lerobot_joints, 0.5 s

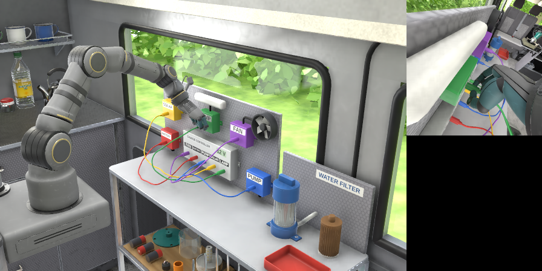R joints -23 36 -11 80 147 -58 -48, 598 39 192, 41 12 -91, -3 -99 -14, 1, tips 12 29 89, 15 49 91, 6 37 53. Torso joints 578. Base. Camera -294 -1134 747, 57 74 -37, 79 -61 -1
{"j1.pos": -22.8, "j2.pos": 35.5, "j3.pos": -11.2, "j4.pos": 80.4, "j5.pos": 146.7, "j6.pos": -57.8, "j7.pos": -47.9, "grip.pos": 1, "thumb_x.pos": 11.7, "thumb_y.pos": 29.4, "thumb_z.pos": 89.2, "index_x.pos": 15.3, "index_y.pos": 48.8, "index_z.pos": 91.4, "middle_x.pos": 5.6, "middle_y.pos": 37.4, "middle_z.pos": 52.6, "t1.pos": 577.7, "forward.pos": 0.0, "left.pos": 0.0, "turn_left.pos": 0.0}

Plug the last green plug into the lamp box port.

{"j1.pos": -23.2, "j2.pos": 33.8, "j3.pos": -10.9, "j4.pos": 82.8, "j5.pos": 145.8, "j6.pos": -57.0, "j7.pos": -47.1, "grip.pos": 1, "thumb_x.pos": 17.3, "thumb_y.pos": 50.3, "thumb_z.pos": 75.6, "index_x.pos": 20.4, "index_y.pos": 26.3, "index_z.pos": 75.0, "middle_x.pos": 5.6, "middle_y.pos": 37.4, "middle_z.pos": 52.5, "t1.pos": 577.7, "forward.pos": 0.2, "left.pos": 0.0, "turn_left.pos": 0.0}
